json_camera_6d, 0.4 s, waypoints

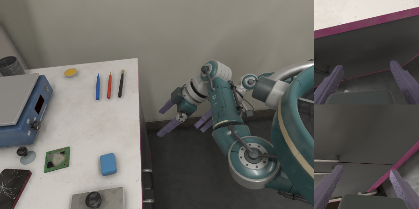R 161 83 799, -70 70 12, 41 26 87, 80. L 16 52 672, -55 55 63, 8 -72 69, 80. Camera 1238, -7 -69 -72
{"right": {"position": [0.161, 0.083, 0.799], "rotation": [-0.577, -0.665, 0.474, 0.415, 0.261, 0.872], "gripper": 0.080}, "left": {"position": [0.016, 0.052, 0.672], "rotation": [-0.832, -0.427, -0.355, 0.077, -0.721, 0.689], "gripper": 0.080}}

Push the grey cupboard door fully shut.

{"done": true}
